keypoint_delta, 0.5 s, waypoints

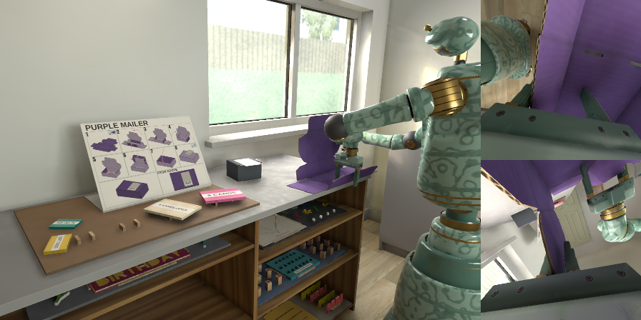R 468 295 1604, -73 5 -68, 66 -18 -73, 14. L 471 427 1385, -2 100 4, -67 -4 74, 78. Base. Camera 440, 0 23 97, 100 -1 0

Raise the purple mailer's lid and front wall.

R496501504508498489490503509 L499509499510505488504496494 B500500500
